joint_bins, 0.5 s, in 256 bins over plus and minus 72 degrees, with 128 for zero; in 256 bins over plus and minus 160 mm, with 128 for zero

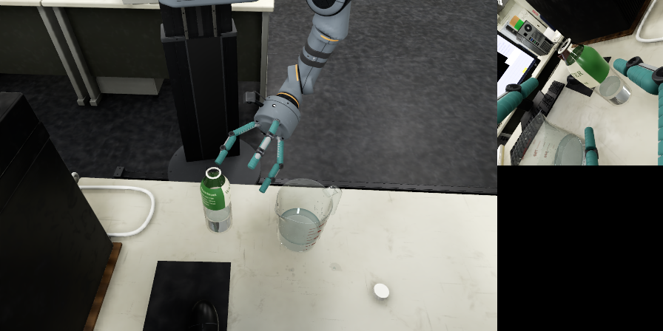R joints -19 -30 96 103 -121 87 -2, 579 48 145, 72 -63 -31, -67 -74 -6, 128. Torso joints 855. Camera 1077 -26 737, -66 11 -74, 17 98 0

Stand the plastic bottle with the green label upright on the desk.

128 127 87 156 139 96 153 255 128
